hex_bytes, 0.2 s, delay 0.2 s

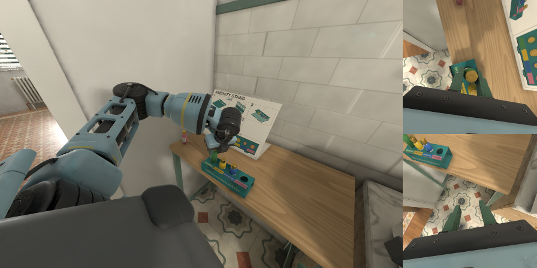R 216 351 72, 9 81 58, 98 1 -17, 42. L 58 376 462, -15 90 41, 95 0 33, 27. Base. Head 55 32. Camera 481, 0 53 85, 100 0 0

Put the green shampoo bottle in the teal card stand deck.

8008008008008008009E87B18058A1800800800CF0800800800800800
